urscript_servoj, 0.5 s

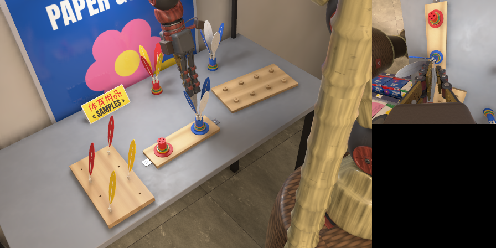R joints -18 26 30 76 0 65 -90, 570 177 155, -28 -10 -96, 91 29 -30, 9. Torso joints 285. Base. Camera -275 441 873, 69 -20 -70, -34 -94 -7
servoj([-0.3160, 0.4545, 0.5207, 1.3226, -0.0035, 1.1379, -1.5637])
rq_move(237)
set_torso([0.285])
set_base([0.000, 0.000, 0.0000])

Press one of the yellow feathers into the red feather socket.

servoj([-0.3172, 0.4542, 0.5175, 1.3202, -0.0044, 1.1430, -1.5621])
rq_move(226)
set_base([0.000, 0.000, 0.0002])
